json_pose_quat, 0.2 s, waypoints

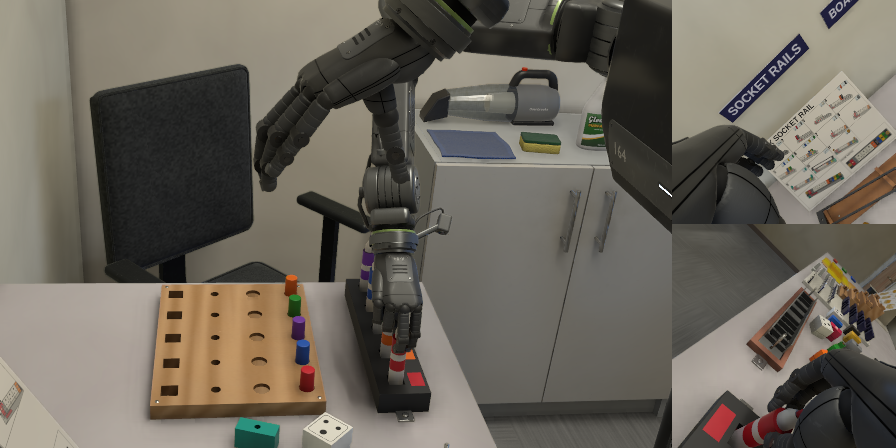R 365 -83 98, 0 -1 -100, 0 100 -1, 13, tips 10 27 104, 20 51 105, 5 53 105, -9 37 47, -18 35 43. L 529 267 486, 0 0 -100, -100 0 0, 81, tips 13 10 103, 18 -89 104, 3 -90 105, -11 -90 102, -24 -88 86. Base. Camera 621 836 720, -15 -89 -43, -99 13 7
{"right": {"position": [0.365, -0.083, 0.098], "rotation": [0.002, 0.002, 1.000, -0.004], "gripper": 0.013, "thumb": [0.010, 0.027, 0.104], "index": [0.020, 0.051, 0.105], "middle": [0.005, 0.053, 0.105], "ring": [-0.009, 0.037, 0.047], "little": [-0.018, 0.035, 0.043]}, "left": {"position": [0.529, 0.267, 0.486], "rotation": [0.001, 0.707, -0.707, -0.001], "gripper": 0.081, "thumb": [0.013, 0.010, 0.103], "index": [0.018, -0.089, 0.104], "middle": [0.003, -0.090, 0.105], "ring": [-0.011, -0.090, 0.102], "little": [-0.024, -0.088, 0.086]}, "base": [0.000, 0.000, 0.000]}

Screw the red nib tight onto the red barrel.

{"right": {"position": [0.364, -0.081, 0.097], "rotation": [-0.002, 0.194, 0.981, -0.001], "gripper": 0.000, "thumb": [0.016, 0.032, 0.103], "index": [0.019, 0.047, 0.104], "middle": [0.005, 0.051, 0.104], "ring": [-0.009, 0.037, 0.046]}}
